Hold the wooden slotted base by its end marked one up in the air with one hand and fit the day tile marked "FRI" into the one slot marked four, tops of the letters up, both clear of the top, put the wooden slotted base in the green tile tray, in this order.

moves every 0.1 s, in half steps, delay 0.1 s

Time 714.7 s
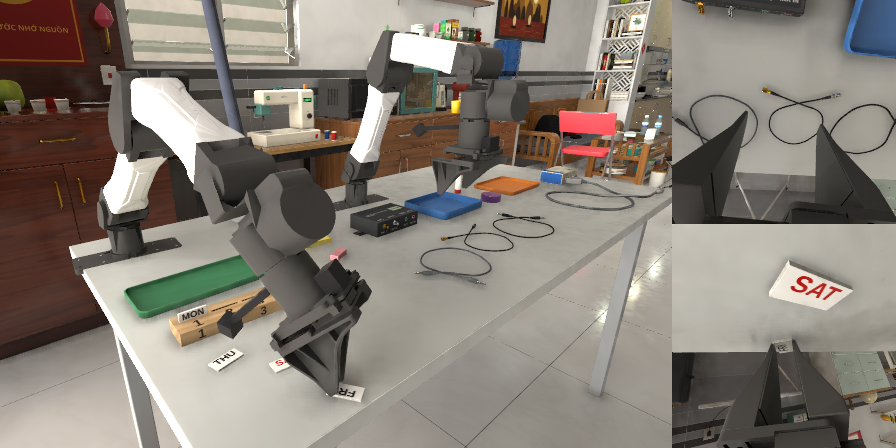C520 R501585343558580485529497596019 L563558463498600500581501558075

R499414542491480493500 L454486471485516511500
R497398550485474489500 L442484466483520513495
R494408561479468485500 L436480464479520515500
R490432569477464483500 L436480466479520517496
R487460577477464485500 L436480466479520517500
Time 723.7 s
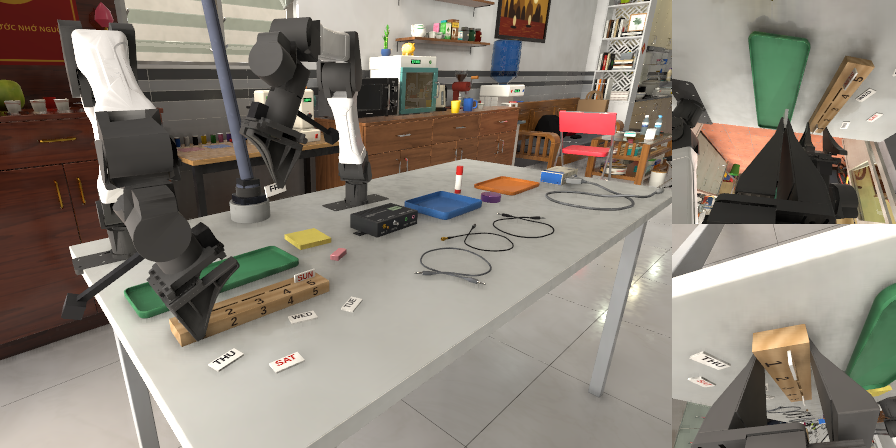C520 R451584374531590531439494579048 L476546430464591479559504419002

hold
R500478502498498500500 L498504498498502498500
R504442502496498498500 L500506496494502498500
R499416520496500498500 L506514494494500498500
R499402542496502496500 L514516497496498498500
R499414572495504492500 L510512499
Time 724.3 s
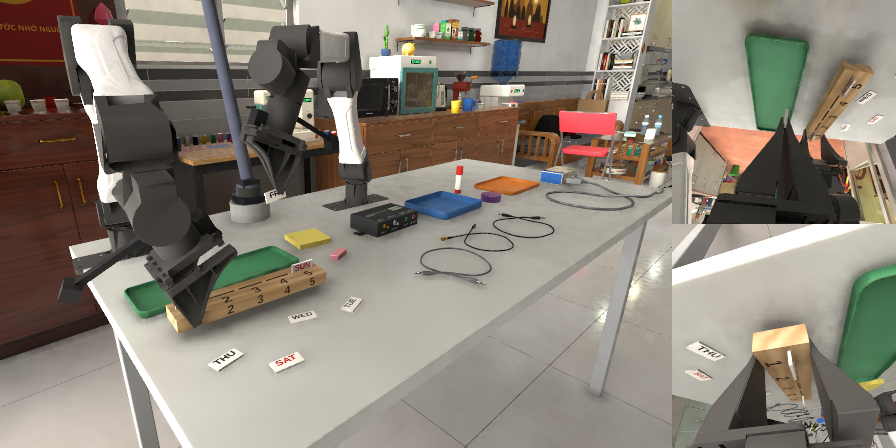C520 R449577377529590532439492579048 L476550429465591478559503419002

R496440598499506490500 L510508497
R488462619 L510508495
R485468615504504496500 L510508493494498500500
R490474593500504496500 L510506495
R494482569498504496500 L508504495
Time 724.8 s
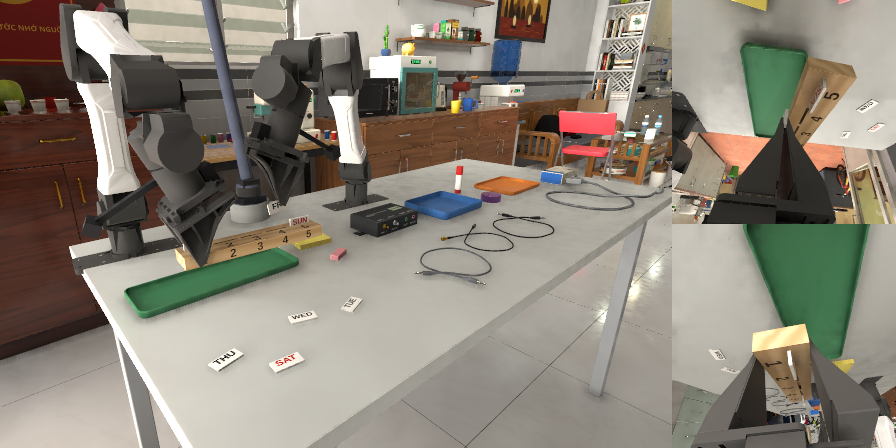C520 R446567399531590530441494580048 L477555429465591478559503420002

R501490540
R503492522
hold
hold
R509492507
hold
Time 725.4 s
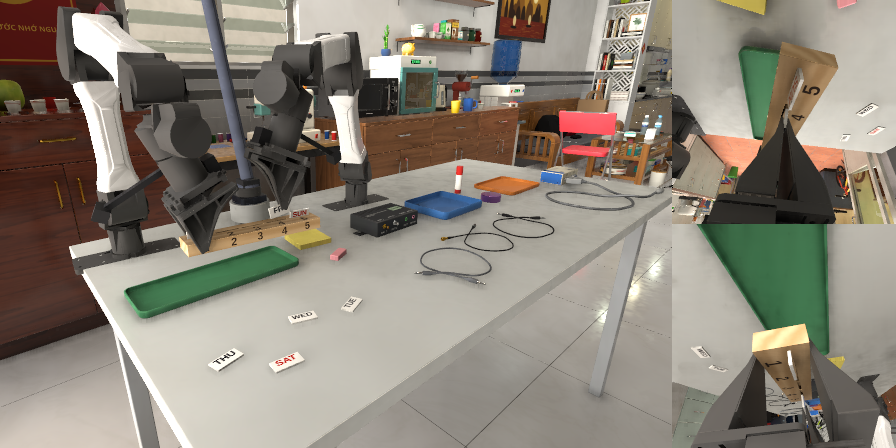C520 R445566406531591529443494582048 L477556430465591478560504420002

L504490496
L502494494494502502500
L498498494494504504500
L496498494
L496498494494502504500
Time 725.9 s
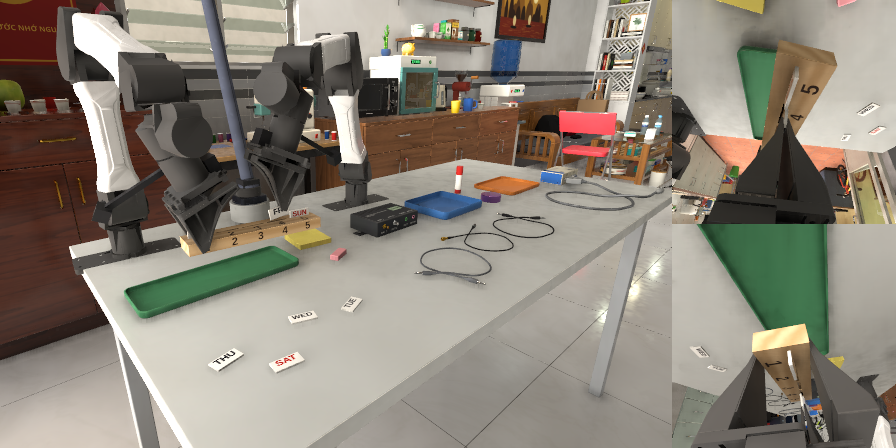C520 R445566406531591529442494581048 L477557429464591478559504419002

L498496494
L498498496
L500496498496502502500
L500498500
L500500500
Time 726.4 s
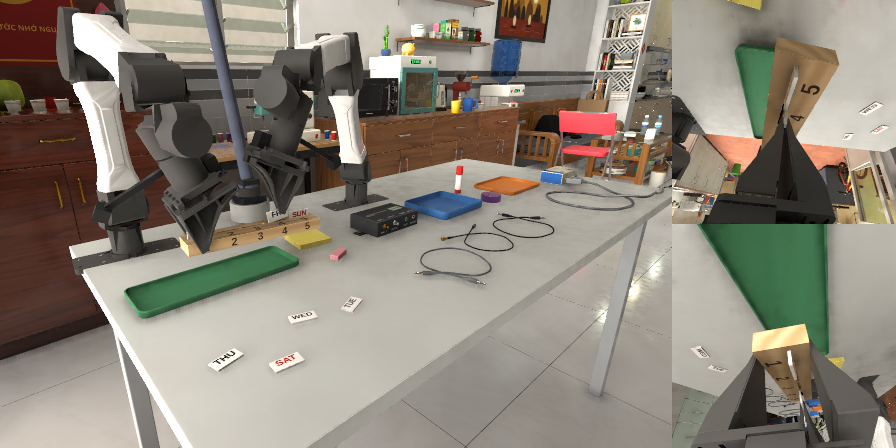C520 R445566406531591528442494581048 L477558428463590477558503419002

hold
L500498500
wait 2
L498494500502498502500
L496494500504496504500
L498502500504496504500
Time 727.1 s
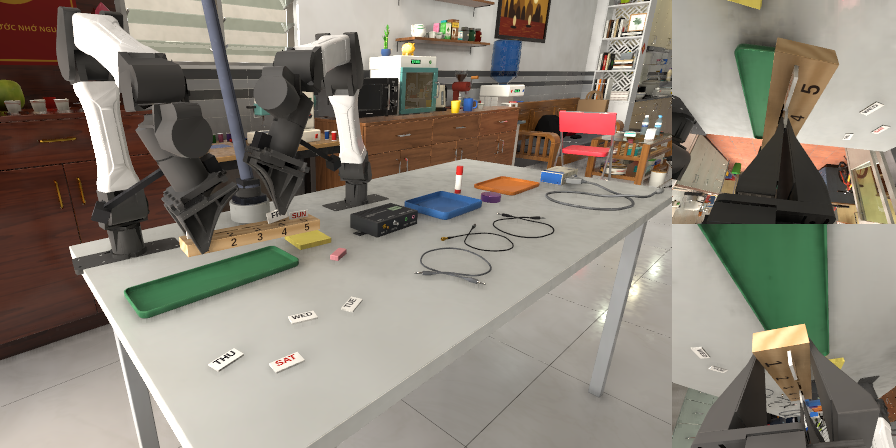C520 R445566406530591528442494582048 L476558429463590477558504419002

L498514498504498502500
L500518498
hold
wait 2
L504518500504500500500
L506522502504502500500
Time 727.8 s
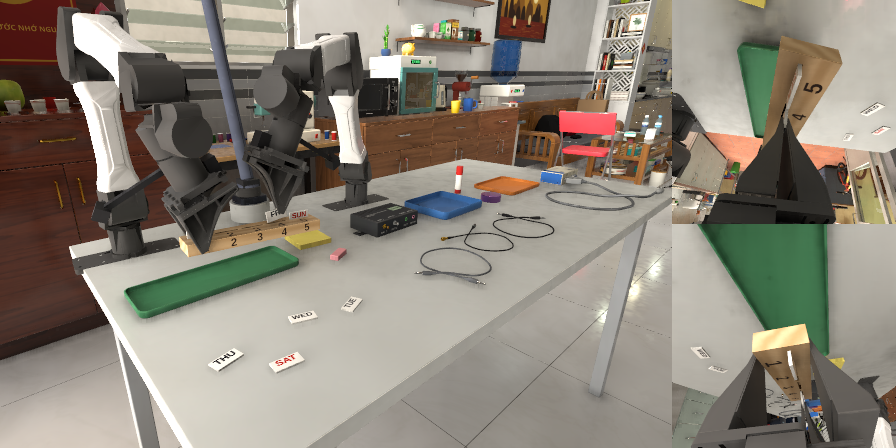C520 R445566406530591528442494582048 L476558429462590477559505419002

L506522502504504500500
hold
L502518500
L502520496502500500500
L500522496
hold
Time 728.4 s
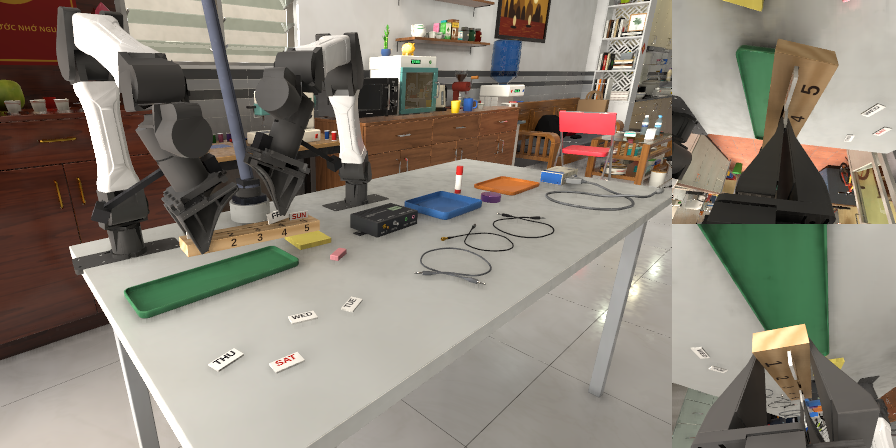C520 R445566406530591528442494582048 L477559429462590478558504418002

L500522498
hold
L502522498
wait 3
L500522500504498500500
L498522502506496502500
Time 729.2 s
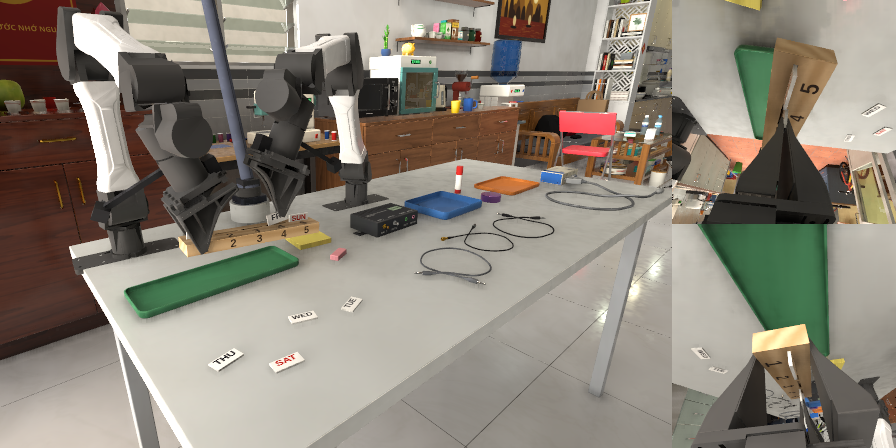C520 R444566406530591528442494582048 L476559428462590477558504418002

hold
L498522504506498502500
L496522504506498502500
L496522506
hold
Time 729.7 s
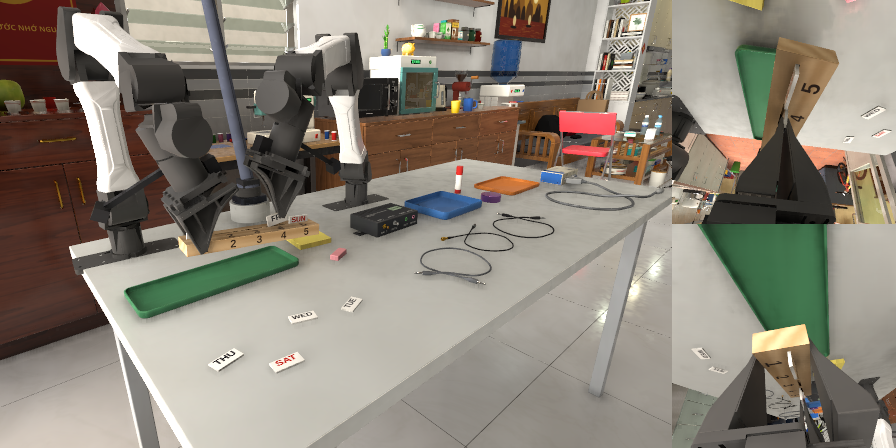C520 R444566405530591528442494582048 L476560429461589478559505419002

L498520504
hold
L498518504506498502500
L498518504
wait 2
L500518500504502504500
L502518496502504504500
L500518496502504506500
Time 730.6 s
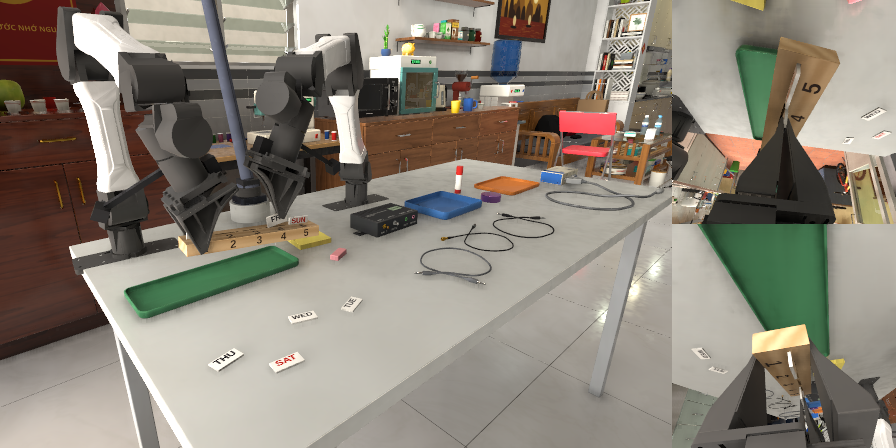C520 R444566406530591528442494582048 L476560428461589478559506420002

L500516496502502506500
hold
L500516498502502502500
hold
hold
hold
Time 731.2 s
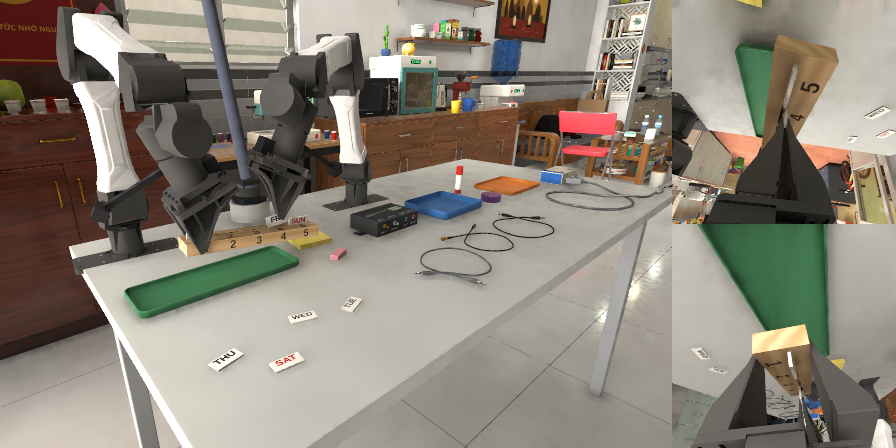C520 R444566405530591528442494582048 L476560428458588478558507419002

hold
hold
L494502502496498500500
L490490507492498501500
L495488508492496499500
L492490507492498499500
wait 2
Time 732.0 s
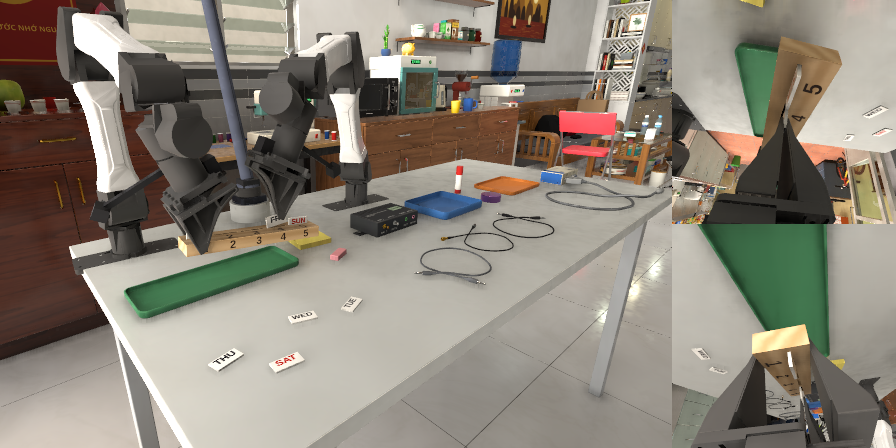C520 R444566405530591528442494582048 L475561429459588475559504420002

hold
L500490498494502500500
L502492496492502499500
L502494496
L502494496494502498500
hold
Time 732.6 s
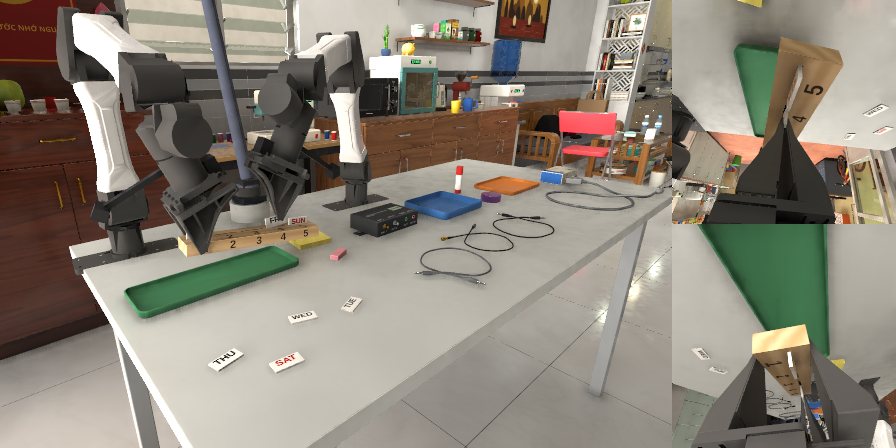C520 R444566405530591528442494582048 L475561429459587474559503419002

L502490494494502498500
L502492494
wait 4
L498494496494498500500
L494496496496496502500
L500498494492498507500
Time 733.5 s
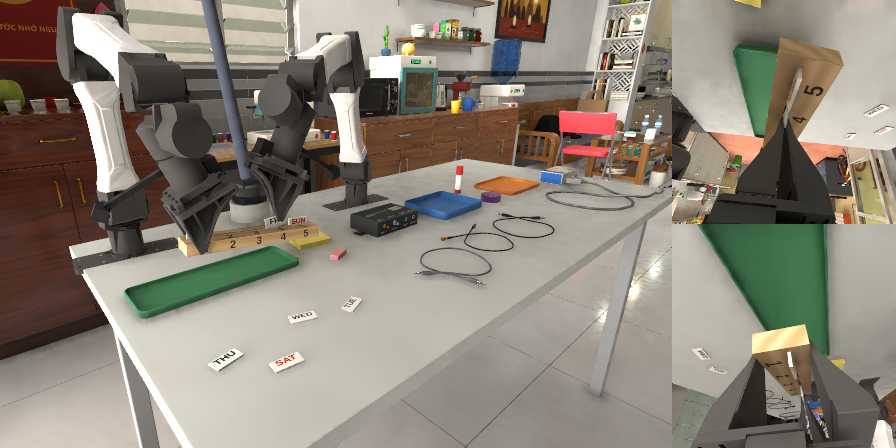C520 R444566405530591528442494582048 L475562429459587473559503419002

L508498493489500511500
L504500496487504513500
L504498498487502513500
L504500498489502511500
L504500500493500509500
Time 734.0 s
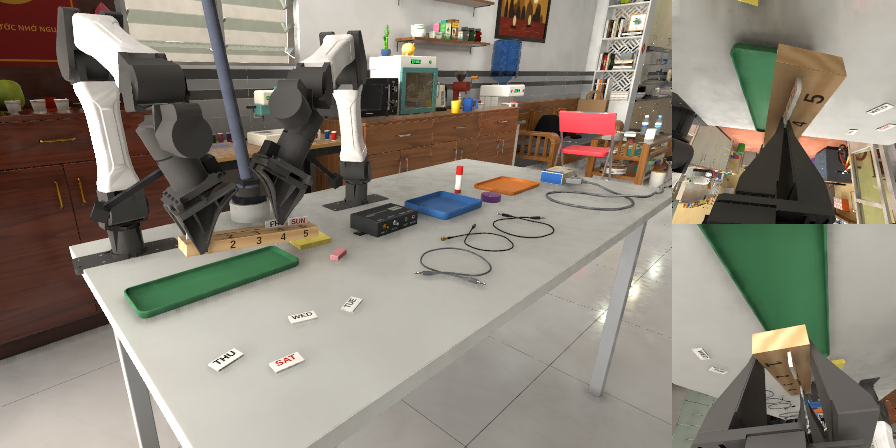C520 R444566405530591528442494582048 L475563428452582469558503419002

L504498500494500506500
hold
hold
L504498500498500500517
hold
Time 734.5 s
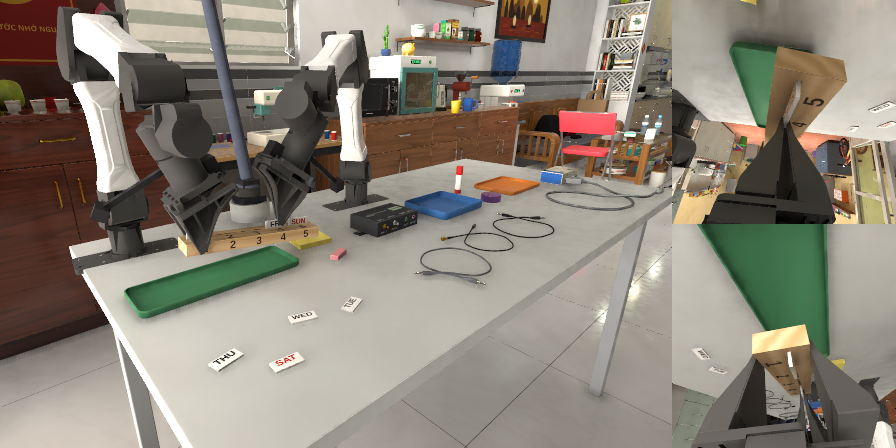C520 R444566405530591528442494582048 L475563428449580467558503418002

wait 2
L504494500
L504476496496500500500
L504458494494500500500
L506438498494500502500
L510430503
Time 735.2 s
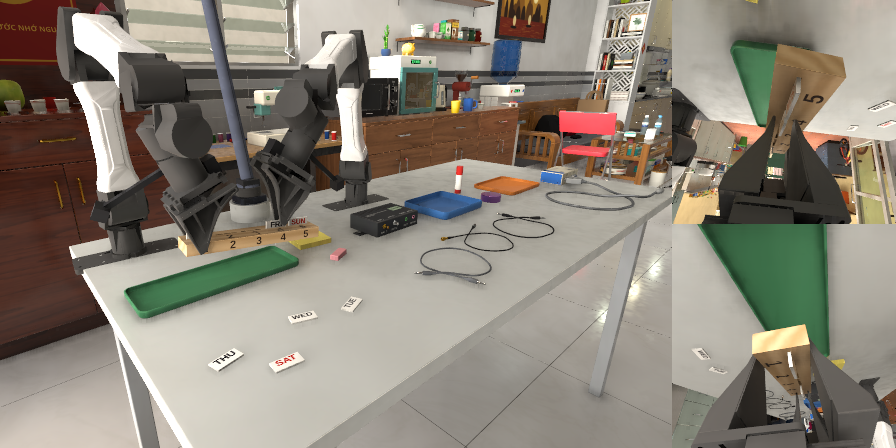C520 R444566405530591528442494582048 L476562428450580467558503418019

L527434520496500502500
L540444535498500500500
L543454537500500500500
L532464530
L520480523
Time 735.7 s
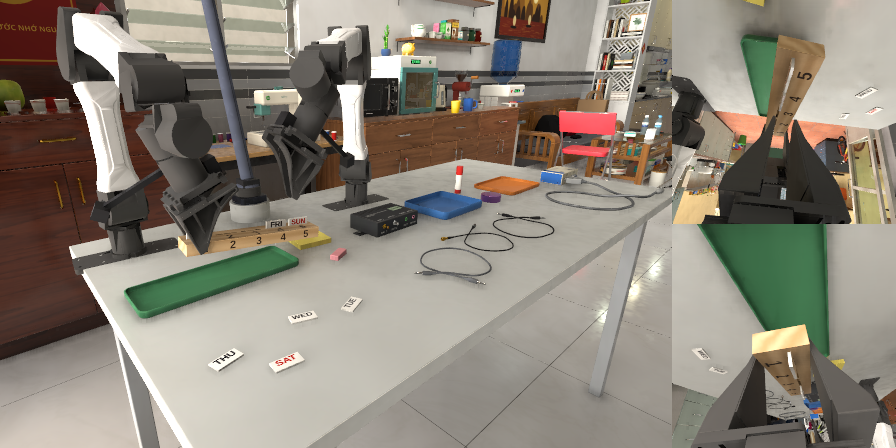C520 R444566405530591528442494582048 L482551433450580466558502419019

L511488517
hold
hold
hold
R492492499503496488500
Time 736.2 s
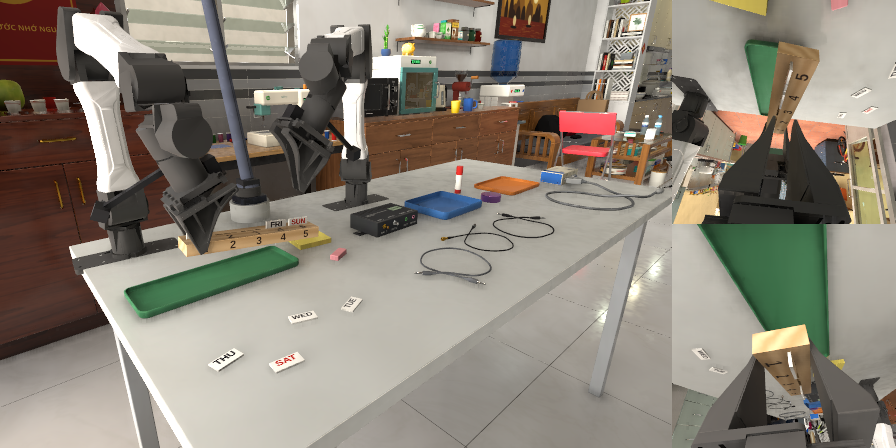C520 R444566405530591528442494582048 L484549435450580467558503419019

R471496488507494488500
R449508479513492485500
R442520478517490485500
R453540483515492487500
R473550492509494489500
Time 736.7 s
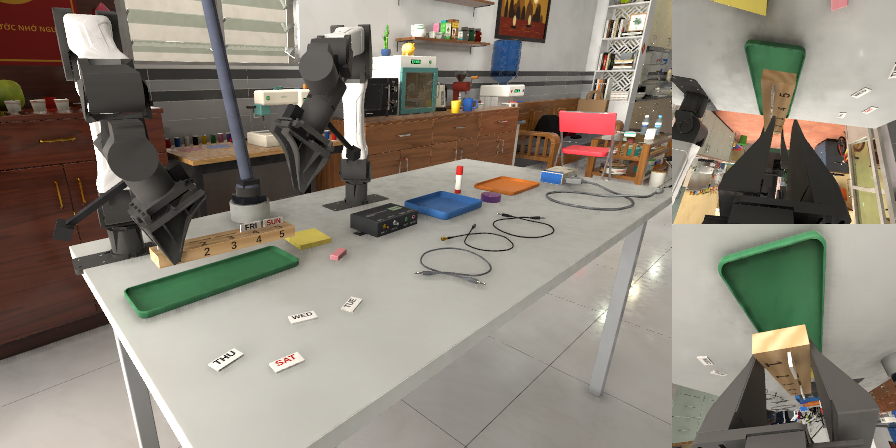C520 R434569399534588534437494578048 L484549435450580467558503419019

R486546499
R496534502505500492500
R504520504
R508512503
hold
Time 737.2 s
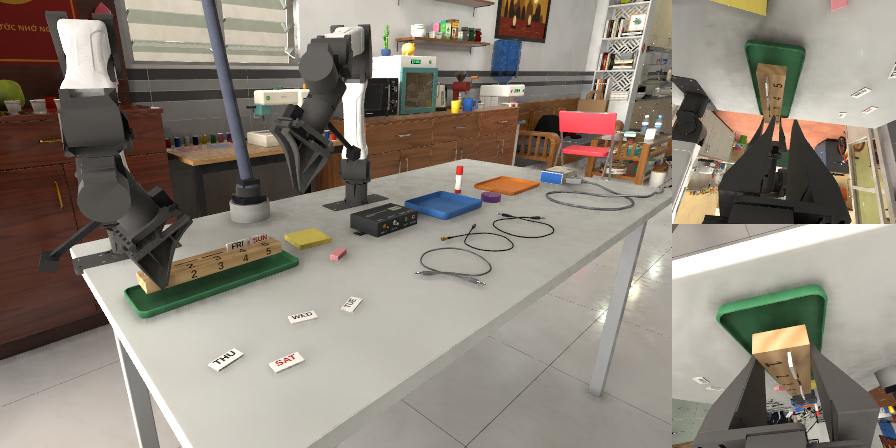C520 R430577398535587536436494577048 L484549435450580467558503419019

hold
hold
R511512509504498494500
R513522511504496496500
R513526511504496496500
R512524507
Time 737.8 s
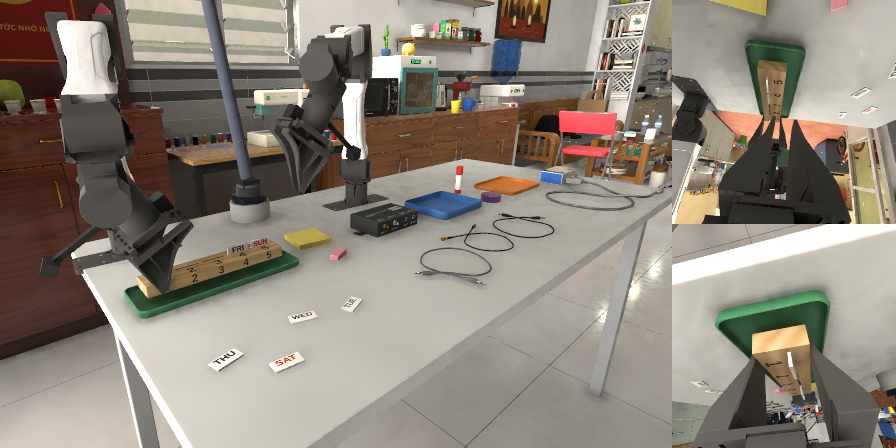C520 R430580399534586537435493576048 L484549435450580467558503419019

R510520505
R511514507
R509510507
R509510507
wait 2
R509510507504498494512
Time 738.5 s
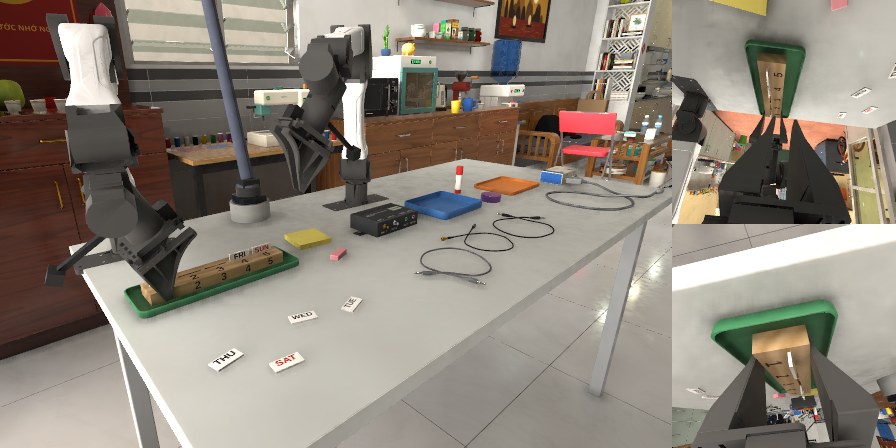C520 R431582399534587537435494575048 L484549435450580467558503419019

hold
hold
hold
R508496503
R510470499498500496500
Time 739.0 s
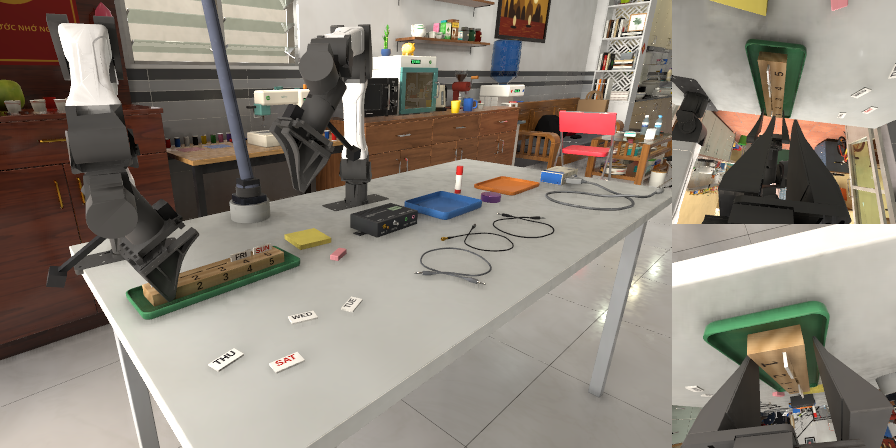C520 R431582399535586538434494575060 L484549435450580467558503419019

R510446495496500494508
R509424491
R507424491496500494508
R504436496
R502454500
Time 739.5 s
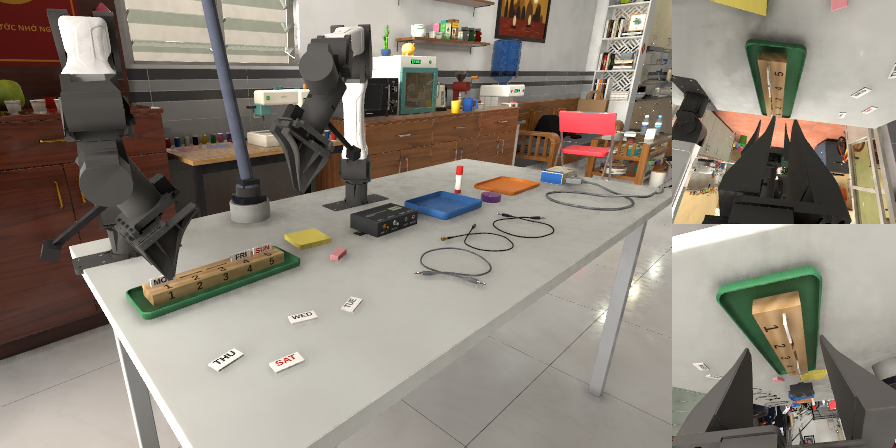C520 R432571398536586536434496575074 L484549435450580467558503419019

R504470502
R504480500
hold
hold
hold
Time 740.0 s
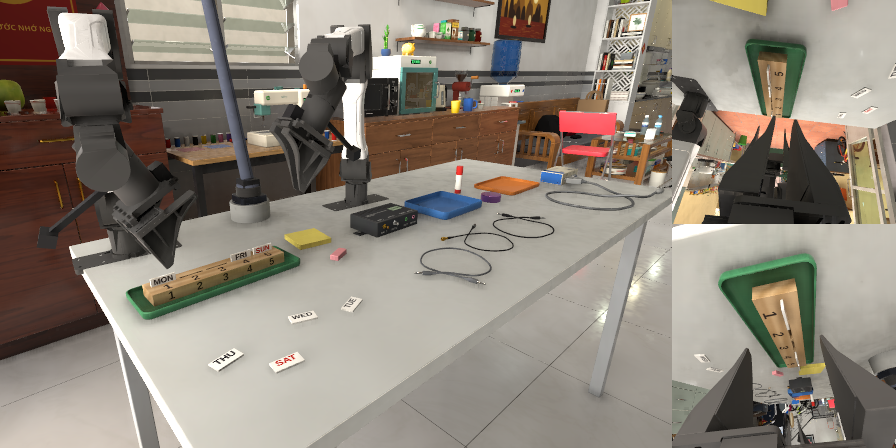C520 R432567399536586537434495575074 L484549435450580467558503419019

hold
hold
hold
hold
hold
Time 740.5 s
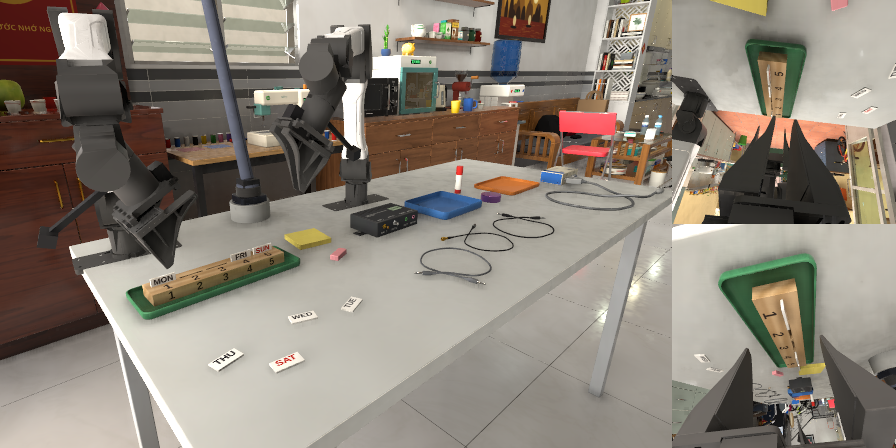C520 R432567399536586537434495575074 L484549435450580467558503419019

hold
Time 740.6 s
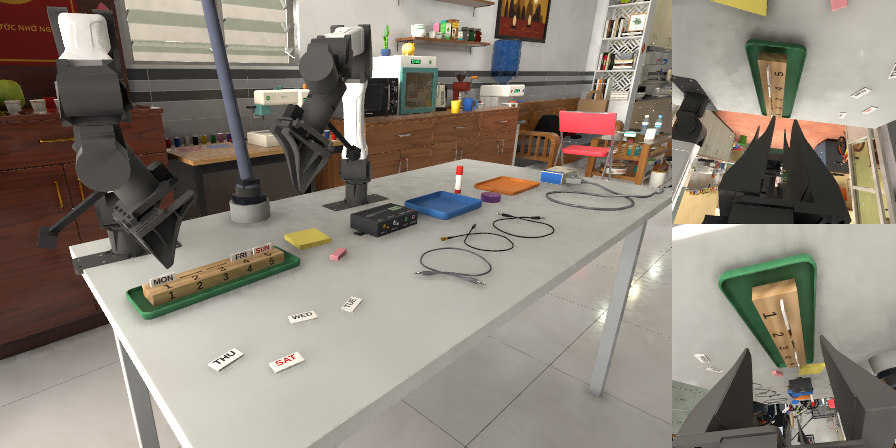C520 R432567399536586537434495575074 L484549435450580467558503419019

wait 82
L503492508
hold
hold
hold
hold
hold
hold
hold
hold
hold
hold
hold
hold
hold
hold
hold
hold
hold
hold
hold
hold
hold
hold
hold
hold
hold
hold
hold
hold
hold
hold
hold
hold
hold
hold
hold
hold
hold
hold
hold
hold
hold
hold
hold
hold
hold
hold
hold
hold
hold
hold
hold
hold
hold
hold
hold
hold
hold
hold
hold
hold
hold
done
